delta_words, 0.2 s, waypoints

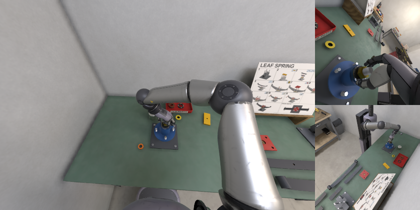R 41 483 303, 0 100 0, 96 0 -26, 42, tips 13 12 105, 20 67 106, 6 66 105, -8 34 55. Base. Head 4 49. Camera 646, 0 75 66, 100 0 0

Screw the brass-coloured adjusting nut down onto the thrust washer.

R right 0 ccw 35 close 1i500500500m500500500r500500500 B500500500
